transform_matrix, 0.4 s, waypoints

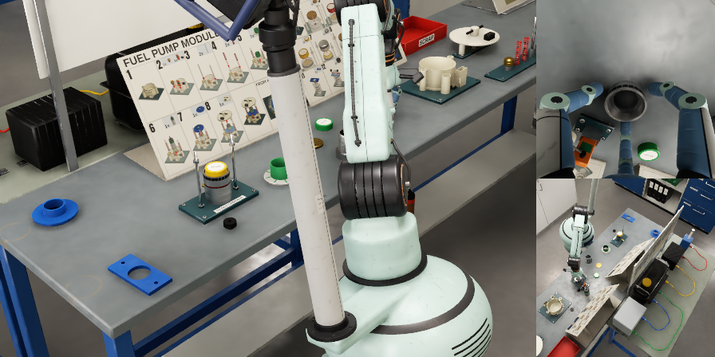R 294 -435 19, 0 0 -100, -1 100 0, 72, tips 0 -44 146, 38 22 146, -38 22 147. Base. Camera -821 972 910, 64 -57 -51, -69 -72 -5
matrix: -1.000 -0.006 0.004 0.294 -0.006 1.000 -0.005 -0.435 -0.004 -0.005 -1.000 0.019; gripper: 0.072; thumb: 0.000 -0.044 0.146; index: 0.038 0.022 0.146; middle: -0.038 0.022 0.147
base: 0.000 0.000 0.000

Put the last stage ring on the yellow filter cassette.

matrix: -1.000 -0.005 0.004 0.294 -0.005 1.000 -0.006 -0.436 -0.004 -0.006 -1.000 0.019; gripper: 0.050; thumb: 0.000 -0.032 0.146; index: 0.028 0.016 0.146; middle: -0.028 0.016 0.147
